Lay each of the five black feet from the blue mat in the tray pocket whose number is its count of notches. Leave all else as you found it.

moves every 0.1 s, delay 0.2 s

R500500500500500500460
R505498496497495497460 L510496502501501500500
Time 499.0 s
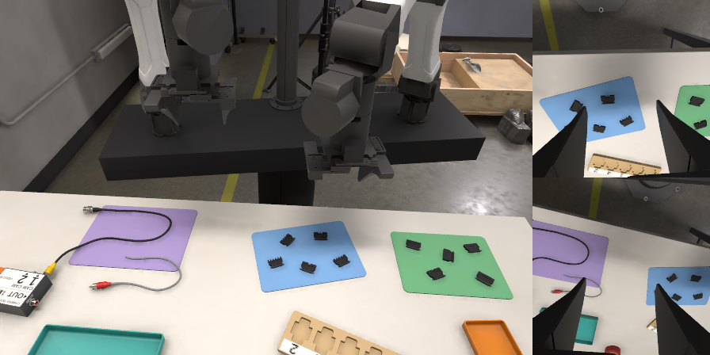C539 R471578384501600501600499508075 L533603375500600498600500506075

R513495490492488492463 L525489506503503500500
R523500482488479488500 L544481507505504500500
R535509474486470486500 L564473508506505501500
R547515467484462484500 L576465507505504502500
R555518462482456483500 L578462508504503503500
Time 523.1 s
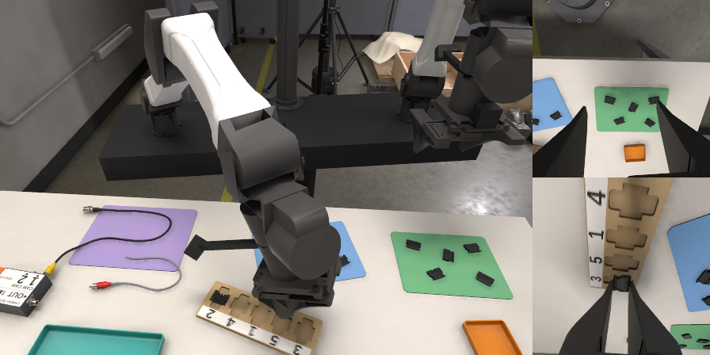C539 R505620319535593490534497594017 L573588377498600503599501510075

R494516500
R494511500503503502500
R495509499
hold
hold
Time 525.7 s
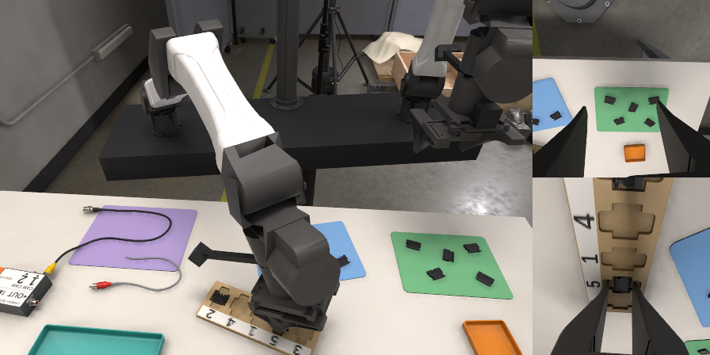C539 R504626319531595492540494592025 L573588377498600503599501510075

R520471509493500497500
R524477518494499498500
R528480522
R529482528495499498500
R529483532495499498500
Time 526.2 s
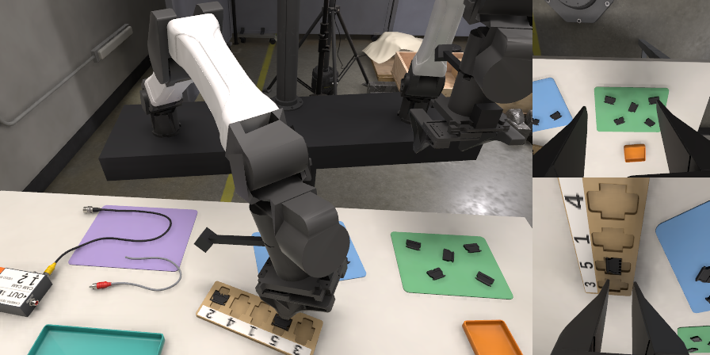C539 R509621324533594489539497592025 L573588377498600503599501510075

R527484534495499498500
R523487535496499498500
R518490531497499499500
R511497527499499500500
R503512521501500503500
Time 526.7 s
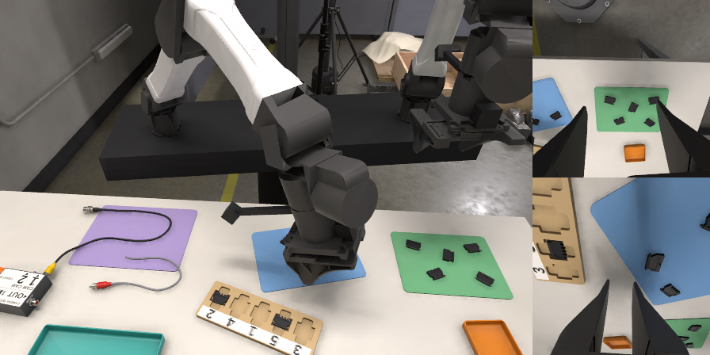C539 R516620337533594491535497594025 L573588377498600503599501510075

R497526516504500505500
R495525511503501505500
R496521506
hold
hold
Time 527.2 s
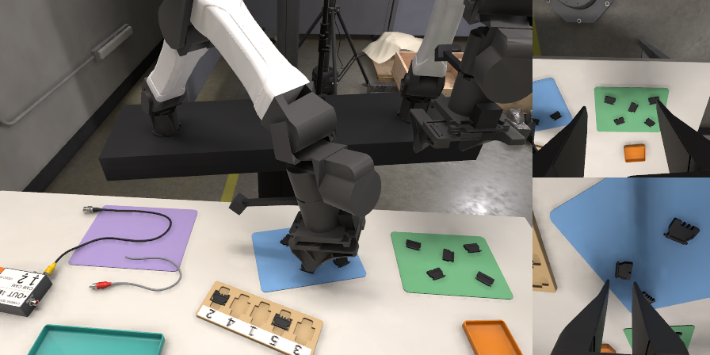C539 R517623344531595494533495594025 L573588377498600503599501510075

R497517505
hold
R497515505502500503500
R496514506503499503500
R495513507504498504500
R493517509505498504500
R492521511506498505500
R492524511506498505500
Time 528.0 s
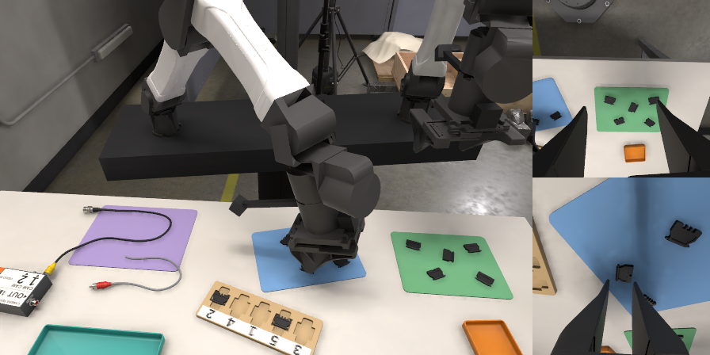C539 R517624344530595494533495594025 L573588377498600503599501510075

R492524511506498505500
hold
R493518509
hold
hold
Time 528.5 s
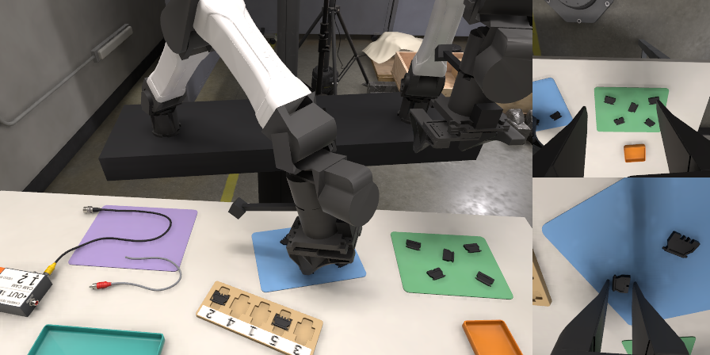C539 R516627345528596497533493594025 L573588377498600503599501510075

R496504504502499502497
R499493500500499500494
R499490500499499500500
R500490500499498500496
hold
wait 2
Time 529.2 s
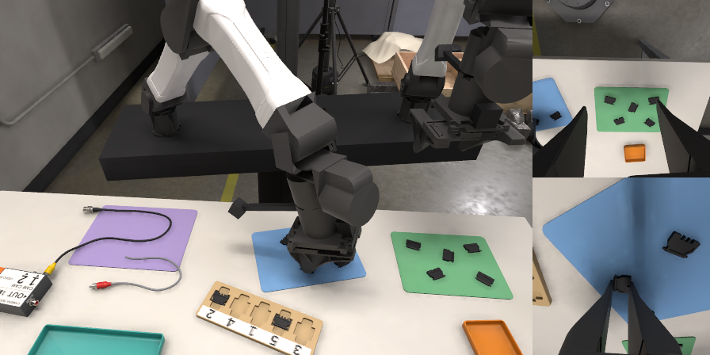C539 R516627345528596497533494594017 L573588377498600503599501510075

R498486499498498500497
R496480496497498499500
R493470486495498497500
R489463474494497495500
R479469462494498496500
R467479451496499497500
R460486447496500498500
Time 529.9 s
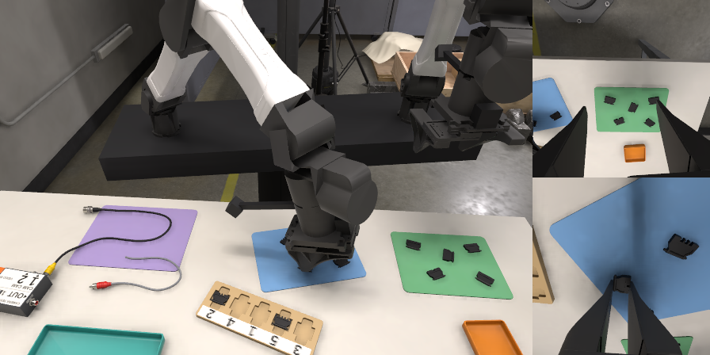C539 R514625343528596497531494595017 L573588377498600503599501510075

R456496451498500499500
R460509464501499501500
R467520478504499502500
R477526491506499503500
R485525498506499502500
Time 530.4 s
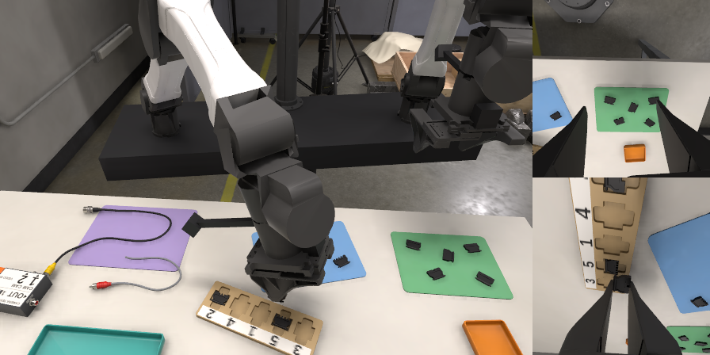C539 R501618324531594487535501594017 L573588377498600504599501510075

R493519501
R498513501504498500500
hold
hold
R503507501502495498500
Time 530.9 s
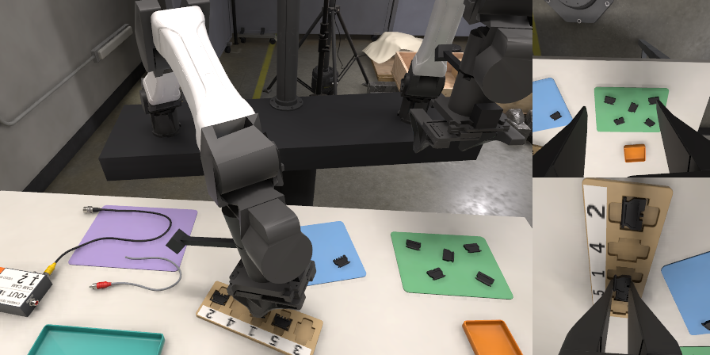C539 R496623322528596491536498593017 L573588377498600504599501510075

R503509502501492498500
R503514504502492498500
R501520506504493499500
R500524507505495500500
R498528508506497501500
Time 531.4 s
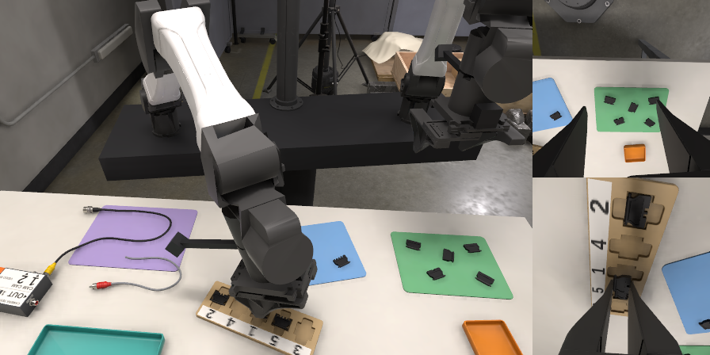C539 R497623322530595492532498595017 L573588377498600504599501510075

R498527507
R498522506
hold
hold
R500503500501499499500
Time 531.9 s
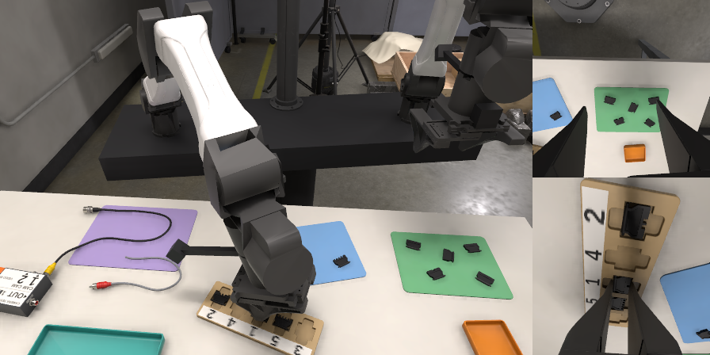C539 R497627323529596495530496595017 L573588377498600504599501510075

R502493497498499498508
R502491496
R502490496
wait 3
R504479493496496496500
R506468491493492495500
R512466502494480494500
R518466517495466494500
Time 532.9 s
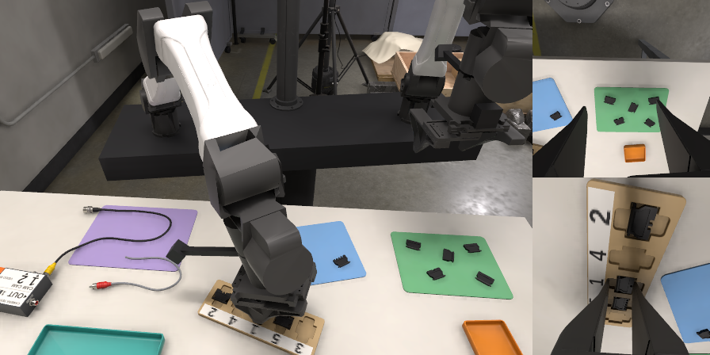C539 R497627323529595494529497595025 L573588377498600504599501510075

R526465537495449492500
R532469555496435490500
R538477574498426489500
R540485580499424487500
R533491577500431486500
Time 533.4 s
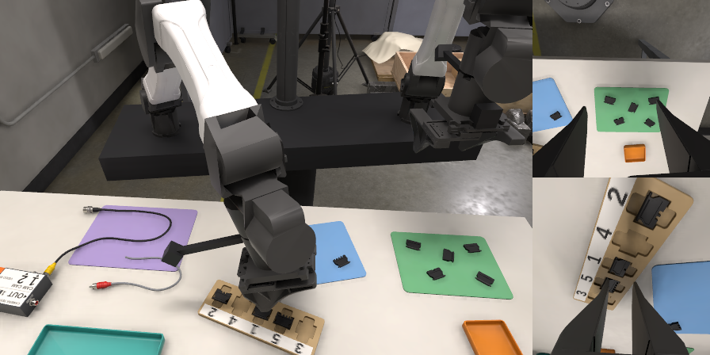C539 R501620330534594503491500600025 L573588377498600504599501510075

R524495570501441486500
R516497556502454487500
R510500544503466490500
R504510533506478495500
R499520527508487499500
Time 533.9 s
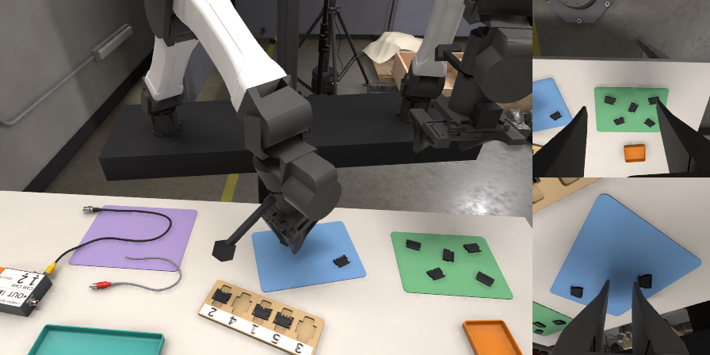C539 R510621355532589531429501571025 L573588377498600504599501510075

R498521521507493501500
hold
hold
hold
hold
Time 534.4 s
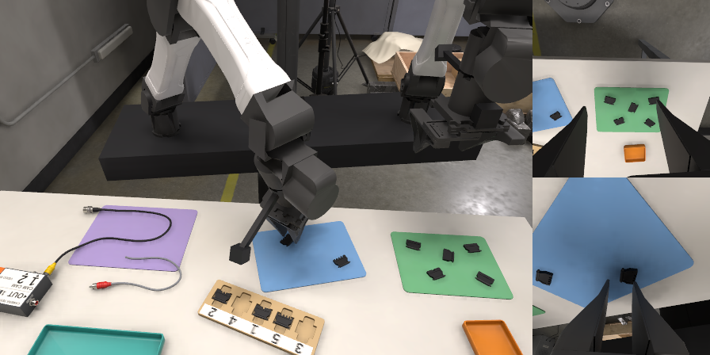C539 R510623360529588538421500561025 L573588377498600504599501510075

hold
R499512507504500502500
R497515505504502503500
R496517505505502504500
R496518506
hold
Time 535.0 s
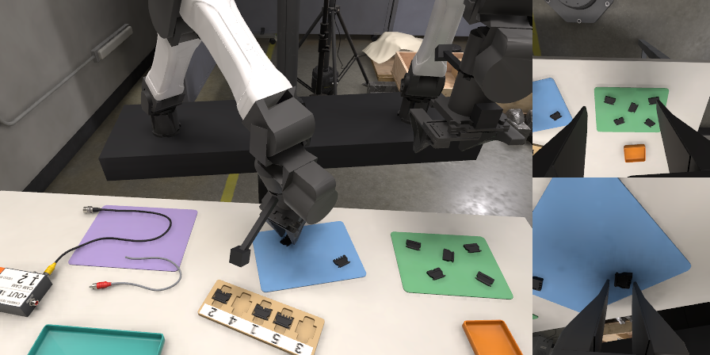C539 R509625361528587540421498561025 L573588377498600504599501510075

hold
R500505502502501501497
R502496499500501500500
R502493499499501499495
R502493499499501500493
hold
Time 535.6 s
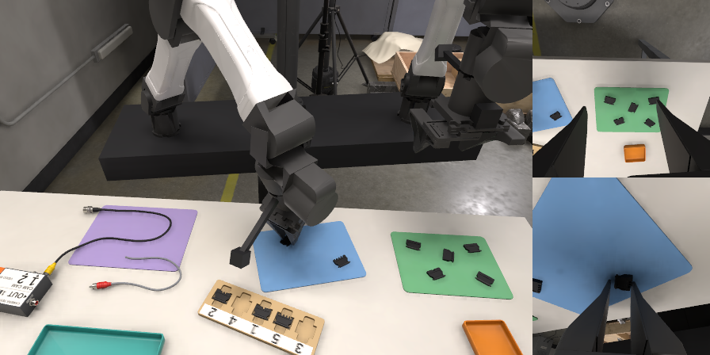C539 R509626361528587540421498561019 L573588377498600504599501510075

hold
R502494499
R502494499499501500497
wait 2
R502489500499503499500
R502484497499507500500
R503485480496517502500
R505487459493530505500
R507485436491546507500
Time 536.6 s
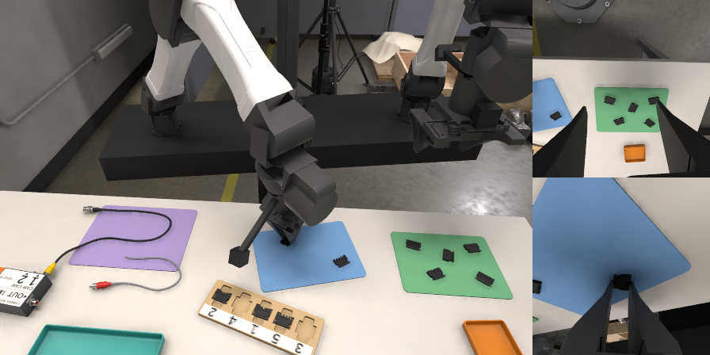C539 R509626361528587539422497563017 L573588377498600504599501510075

R510484416489560508500
R508489406491569506500
R504499411496572504500
R500507424500567502500
R499510437502560500500
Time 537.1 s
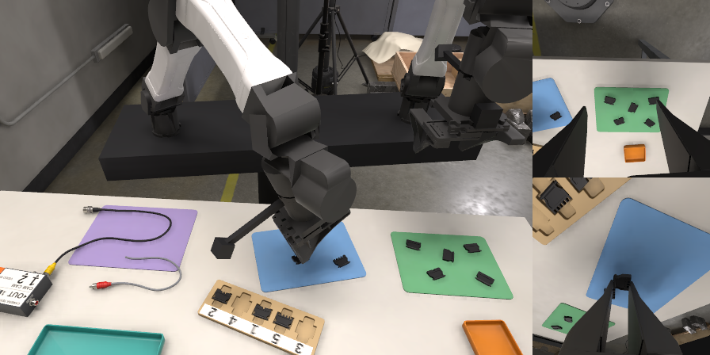C539 R514618340539591514461503592017 L573588377498600504599501510075

R499511448502551498500
R499511457502543497500
R499513465502534497500
R498516472502527498500
R497519480502519499500
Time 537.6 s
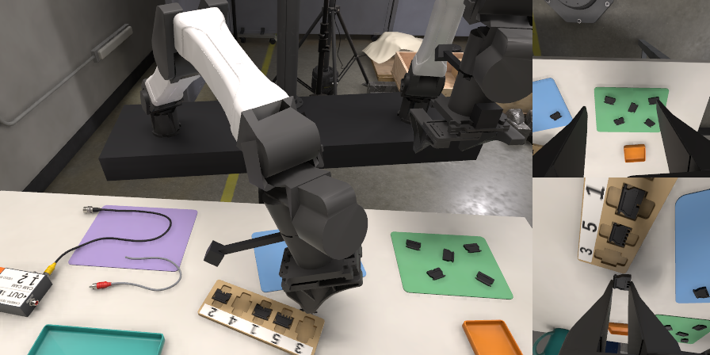C539 R514619320541590490519503598017 L573588377498600504599501510075

R496521487
R495521493502508501500
R495518495
hold
hold
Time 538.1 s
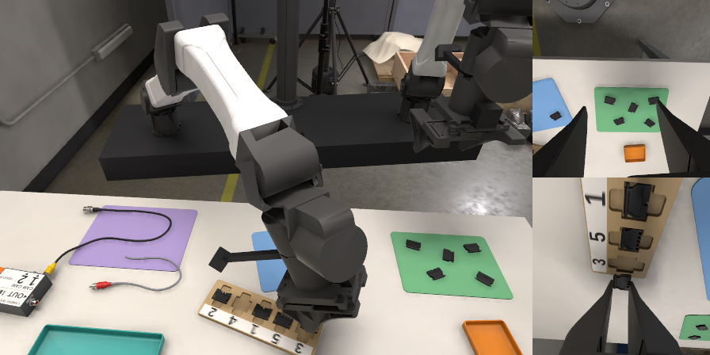C539 R515622315541590484536500593017 L573588377498600504599501510075

hold
R493516501502501504500
R490520507504499506500
R490521508
R491521508505499506500
R492518507
hold
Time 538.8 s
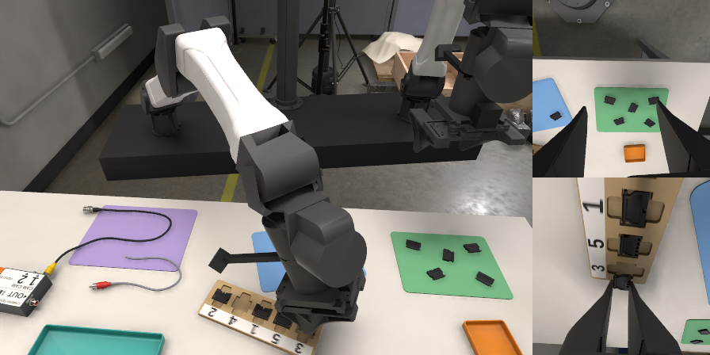C539 R514623315539591485536500593017 L573588377498600504599501510075

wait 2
R501505499499498500500
R506500496498498497500
R507499496
R507499495498498497500
R506499496498498497500
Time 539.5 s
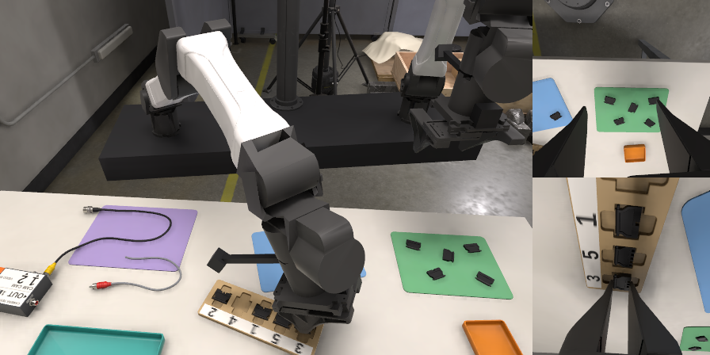C539 R513625317537592487536498593017 L573588377498600504599501510075

hold
hold
hold
R503505500499495498500
R502510502500492499500
R501514504501492500500
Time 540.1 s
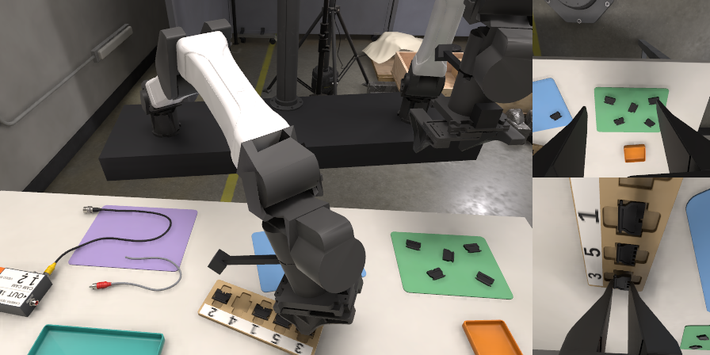C539 R514625316539591486536499593017 L573588377498600504599501510075

R500518505502493500500
R499521507504495501500
R499523507
R499524508
hold
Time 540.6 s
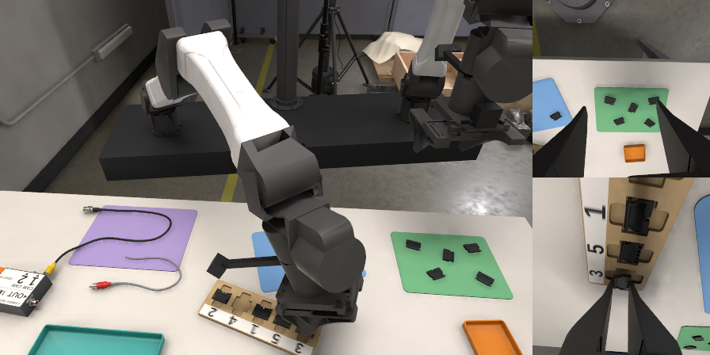C539 R514625316540591487531500595017 L573588377498600504599501510075

hold
R499518506
R499515505
R501503502501498499500
R503491499498498498508
R504488498
hold
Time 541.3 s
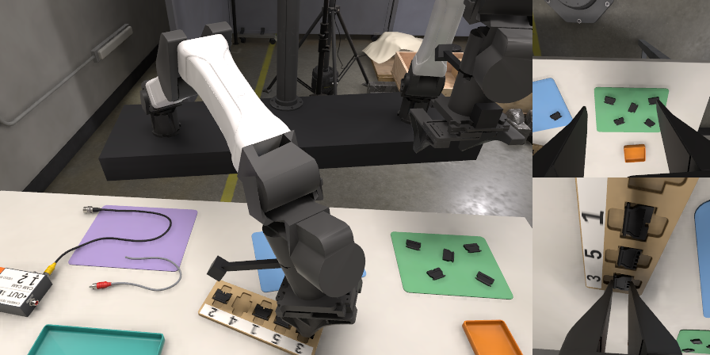C539 R514626316539591488530500595017 L573588377498600504599501510075

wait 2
R507475492495497495500
R510465490492495494500
R514465500494489494500
R519468515496480494500
R529466534497465492500
